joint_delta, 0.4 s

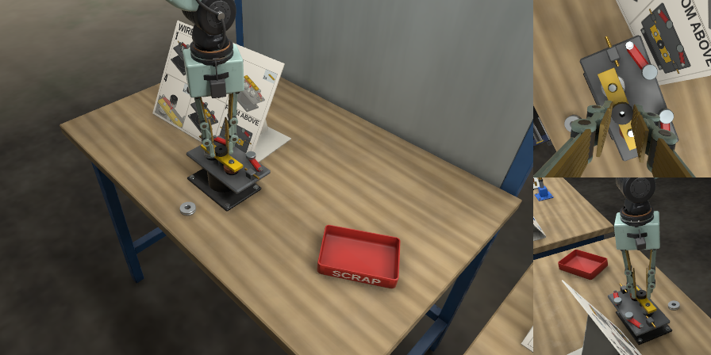R joints 10 43 92 0 45 109, 860 -145 135, 0 0 -100, 87 -50 0, 31. Torso joints 155. Camera 350 -854 802, 51 54 -67, 73 -69 0

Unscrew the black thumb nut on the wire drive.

R499499502495496131469
